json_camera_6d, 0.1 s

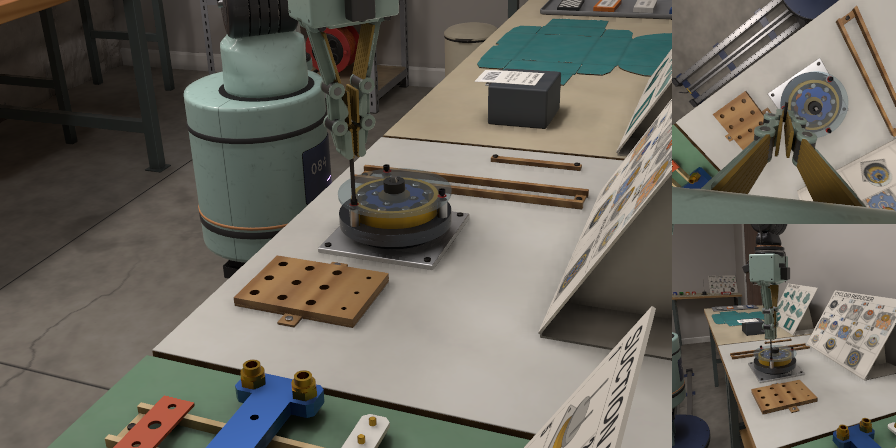R 19 -113 1212, 6 90 43, 91 -23 34, 4. Base. Camera 1413, -6 -90 -43
{"arm": {"position": [0.019, -0.113, 1.212], "rotation": [-0.406, -0.375, 0.833, 0.912, -0.225, 0.343], "gripper": 0.004}, "base": [0.000, 0.000, 0.000]}

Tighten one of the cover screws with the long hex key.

{"arm": {"position": [0.019, -0.118, 1.210], "rotation": [-0.453, -0.362, 0.814, 0.889, -0.244, 0.386], "gripper": 0.000}, "base": [0.000, 0.000, 0.000]}
